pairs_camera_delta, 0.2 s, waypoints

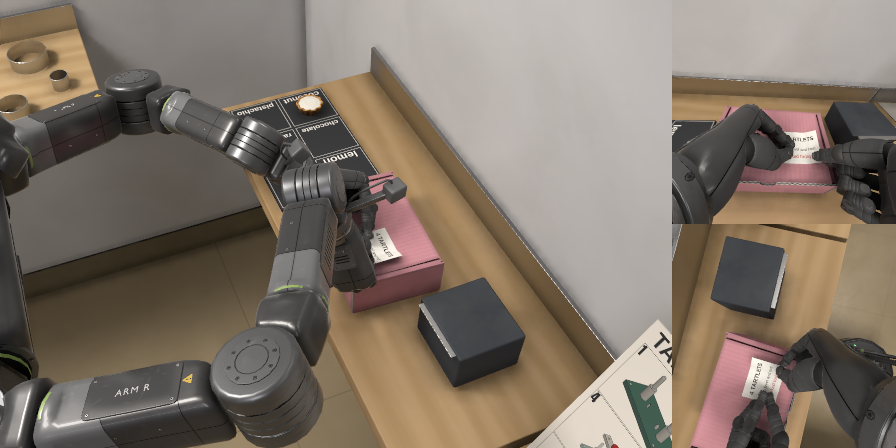R 50 58 1174, 22 0 98, 20 98 -5, 0, tips 17 46 122, 17 55 124, 7 45 62, -10 43 56, -22 42 51. L 46 13 1210, 40 90 18, -80 44 -40, 0, tips 15 -39 124, 23 -47 125, 6 -47 123, -10 -41 61, -21 -40 55. Base. Camera 985, 1 -68 -74

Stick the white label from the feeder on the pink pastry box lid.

R: position x=+0 y=+2 z=+6 rotation rx=+0.0 ry=-0.4 rz=+0.1 thumb thumb_x=+3 thumb_y=+26 thumb_z=-15 index index_x=+5 index_y=-24 index_z=-13 middle middle_x=+0 middle_y=+0 middle_z=+0 ring ring_x=+0 ring_y=+0 ring_z=+0 little little_x=+0 little_y=+0 little_z=+0 | L: position x=+1 y=+3 z=+2 rotation rx=-0.1 ry=-0.1 rz=+0.1 grip=+1 thumb thumb_x=+0 thumb_y=-6 thumb_z=-1 index index_x=+0 index_y=-1 index_z=+0 middle middle_x=+0 middle_y=-1 middle_z=+1 ring ring_x=+0 ring_y=+0 ring_z=+0 little little_x=+0 little_y=+0 little_z=+0 | base forward=+0 left=+0 turn_left=+0.0
